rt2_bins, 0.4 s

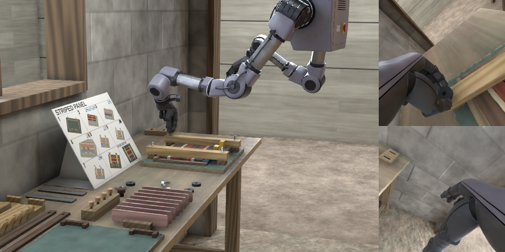R 480 -339 237, 0 0 -100, 100 0 0, 96, tips 15 -12 123, 26 105 124, 5 106 125, -16 106 122, -40 102 103. L 550 221 95, 0 -1 -100, -17 98 -1, 24, tips 15 -24 124, 22 -63 125, 5 -63 125, -12 -43 56, -28 -41 51. Base. Camera -630 2303 597, 46 -87 -20, -88 -47 1

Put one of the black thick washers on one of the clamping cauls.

0 128 128 128 128 128 128 0 128 128 128 128 128 128 128 128 128 128 128 128 128 128 128 128 128 118 128 128 128 232 128 128 128 128 128 128 128 128 128 128 128 128 128 128 128 128 128 128
